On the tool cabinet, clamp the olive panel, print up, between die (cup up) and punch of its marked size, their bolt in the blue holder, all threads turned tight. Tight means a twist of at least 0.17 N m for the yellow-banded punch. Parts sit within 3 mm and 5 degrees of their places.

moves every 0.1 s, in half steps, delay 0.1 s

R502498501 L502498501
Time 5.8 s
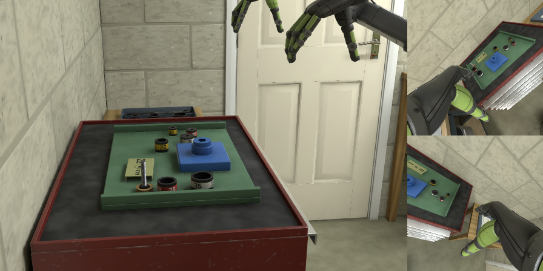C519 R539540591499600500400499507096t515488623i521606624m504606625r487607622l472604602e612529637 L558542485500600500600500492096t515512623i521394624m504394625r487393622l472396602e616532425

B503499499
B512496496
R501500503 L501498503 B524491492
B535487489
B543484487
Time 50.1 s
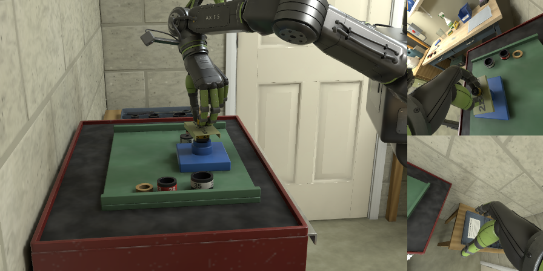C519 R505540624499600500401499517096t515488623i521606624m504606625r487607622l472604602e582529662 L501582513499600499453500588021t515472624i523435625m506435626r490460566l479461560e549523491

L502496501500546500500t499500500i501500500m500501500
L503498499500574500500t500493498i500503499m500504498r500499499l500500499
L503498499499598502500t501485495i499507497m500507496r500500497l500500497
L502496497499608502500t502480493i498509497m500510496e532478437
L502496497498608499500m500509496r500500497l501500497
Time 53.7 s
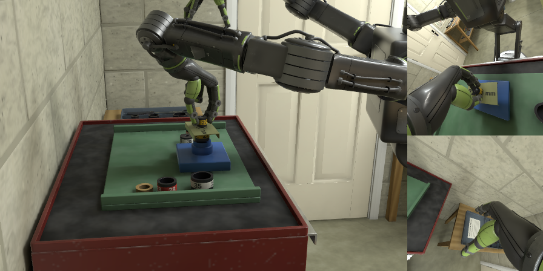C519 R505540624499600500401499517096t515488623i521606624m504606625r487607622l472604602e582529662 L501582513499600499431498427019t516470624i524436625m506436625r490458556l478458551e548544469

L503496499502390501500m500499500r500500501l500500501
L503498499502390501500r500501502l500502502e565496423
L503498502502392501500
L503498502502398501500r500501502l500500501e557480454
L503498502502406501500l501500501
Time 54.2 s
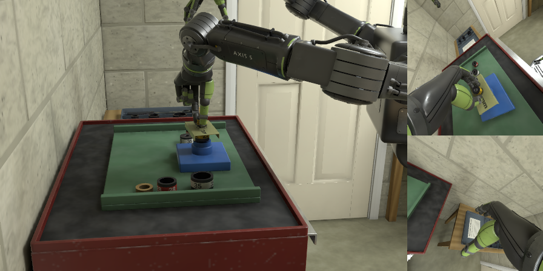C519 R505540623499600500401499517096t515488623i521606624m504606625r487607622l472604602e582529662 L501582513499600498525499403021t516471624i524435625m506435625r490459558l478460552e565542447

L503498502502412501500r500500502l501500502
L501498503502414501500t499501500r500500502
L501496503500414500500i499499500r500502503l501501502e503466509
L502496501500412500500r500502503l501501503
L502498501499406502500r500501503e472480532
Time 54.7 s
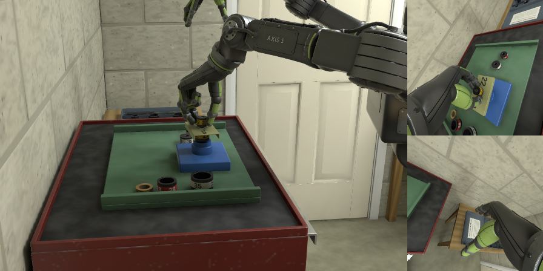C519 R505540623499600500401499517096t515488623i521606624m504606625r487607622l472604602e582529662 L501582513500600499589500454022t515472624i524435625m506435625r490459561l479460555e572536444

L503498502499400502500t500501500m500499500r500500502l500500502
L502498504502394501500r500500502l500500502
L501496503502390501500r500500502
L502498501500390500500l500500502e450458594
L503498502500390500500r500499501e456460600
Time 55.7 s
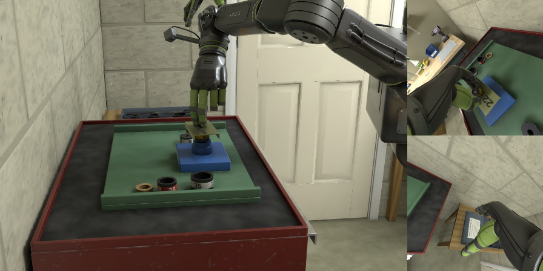C519 R505540624499600500401499517096t515488623i521606624m504606625r487607622l472604602e582529662 L501582513499600499496501600024t515473624i523434625m506434625r490460565l479461559e551521486

L502498501502426501500e483514544
L503498499502460501500
L504496498500488500500
L504498498500498500500
hold
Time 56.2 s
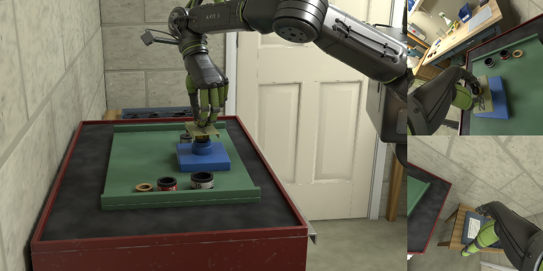C519 R505540624499600500401499517096t515488623i521606624m504606625r487607622l472604602e582529662 L501582514499600499453500588024t515473624i523434625m506434625r490460566l479461559e549523491

hold
Lt500496500i500504500m500505500
L501498498500506500500
L504498498500524500500t500496500i500504500m500505500
L504498498500544500500t500497500i500503500m500501499
L503498499500574500500t500495498i500502499m500503498r500500499
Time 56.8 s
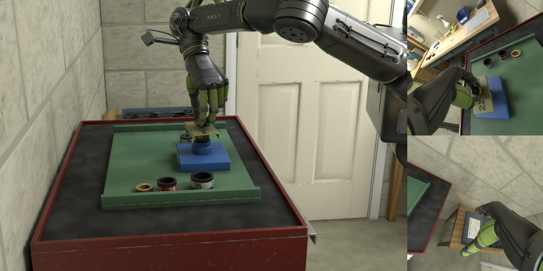C519 R505540624499600500401499517096t515488623i521606624m504606625r487607622l472604602e582529662 L501582513499600499459500591017t515470624i523438625m506437626r490460566l479461559e549522490

L501498498500598500500t500488496i499504498m500506497r500500497l500500497e528474454
L501498498499608502500l501500497
L501496498497610501500t500487497i499505499m500506498r500500497
L501496498498610499500t500486496i499506499m499507498r500500497l501499497e538502417
L501496498500608500500t500484495i499507498m499508497
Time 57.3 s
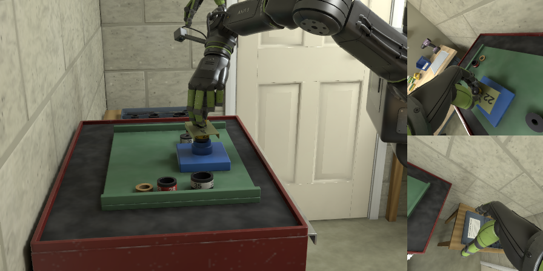C519 R505540624499600500401499517096t515488623i521606624m504606625r487607622l472604602e582529662 L501582514499600499554501584014t516468624i523439625m506438625r491460563l479461557e559518471

L501498498500608500500t500482493i499508497m499509496r500500497e545528407
L501498498500610500500r500500497l500500498
L502498497500606500500t500481493i499509497m500510496l500500498
L502498497500602500500r499499497l500500498e537548436
L501496498498594499500
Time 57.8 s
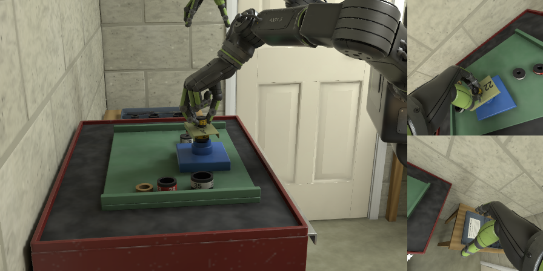C519 R505540623499600500401499517096t515488623i521606624m504606625r487607622l472604602e582529662 L501582514499600499600501498013t516467623i524439625m506439625r491460559l479460553e571529448

L500496500500588500500
L500498500501586498500t499482494r500499499l500499499
L500496500501584498500e487550491
L500496500501586498500e473558501
L503498499501592498500t499482494m500509496r500499499l500499499e457558517
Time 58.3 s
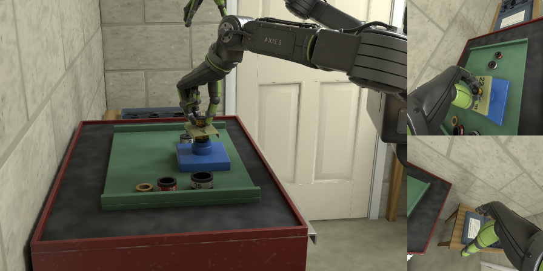C519 R505540623499600500401499517096t515488623i521606624m504606625r487607622l472604602e582529662 L501582513498600498566500425013t516468624i524439625m506439625r490459557l478459551e570542444

L503498499501598498500
L502498501499606497500t498484495i499507498m500508497r500499499
L503496502499610497500
L503498502499612497500t498485495e430500588
L503498502498612499500e435488598
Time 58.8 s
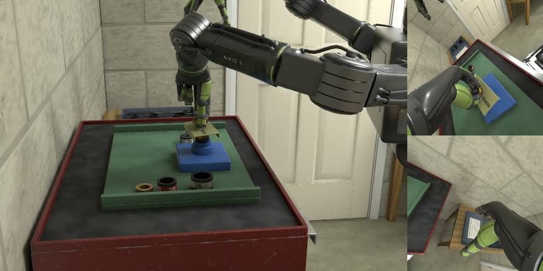C519 R505540623499600500401499517096t515488623i521606624m504606625r487607622l472604602e582529662 L501582513498600499486499401013t516468624i524439625m506439625r490458556l478458551e558547454

L503498502498602499500t498487496i499506498m500508497
L503498502499584497500m500507497e459490588
L504498501499560497500t498488496e476480566
L504498501498530499500i499505498
L504498501497508501500t498492497i499503499m500505498r499499500
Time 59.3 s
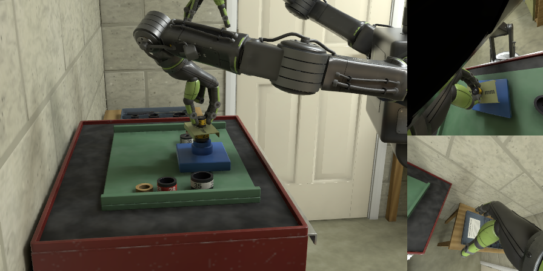C519 R505540624499600500401499517096t515488623i521606624m504606625r487607622l472604602e582529662 L501582513499600500417499444013t515468624i524440625m506439625r490458556l478458551e546544475

L503498499
Lt499491497
Lt500495499i500502500m500503499
L503496499t500499500i500501500m500501500r501500500
L503494499500490500500t500502500i500498500m500498500
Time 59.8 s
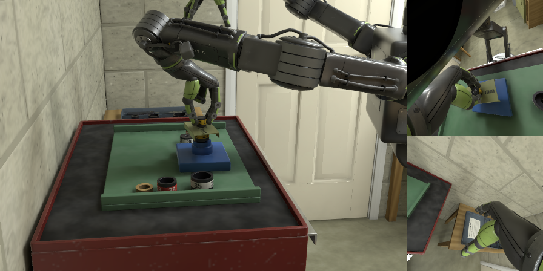C519 R505540623499600500401499517096t515488623i521606624m504606625r487607622l472604602e582529662 L501582513499600499415499447015t515469624i524439625m506438625r489457556l478458551e545543476

L503496499500468500500t500503500i500497500m500497500
L503496499500442500500
L504496498502416501500e539498423
L504496498502398501500
L504496501502390501500i500500499
